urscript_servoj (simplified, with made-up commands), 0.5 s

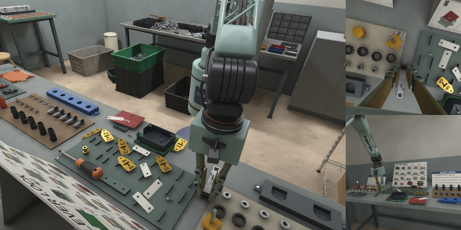R joints -21 48 84 0 48 16, 858 326 880, 0 0 -100, 9 -100 0, 22. Torso joints 69. Base. Camera 1243 420 1386, -72 -41 -56, -52 85 5
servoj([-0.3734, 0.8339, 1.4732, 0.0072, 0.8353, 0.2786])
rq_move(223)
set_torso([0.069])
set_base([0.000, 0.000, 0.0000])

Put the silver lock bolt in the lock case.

servoj([-0.3733, 0.8167, 1.4657, 0.0072, 0.8594, 0.2794])
rq_move(241)
set_base([0.000, 0.000, 0.0002])
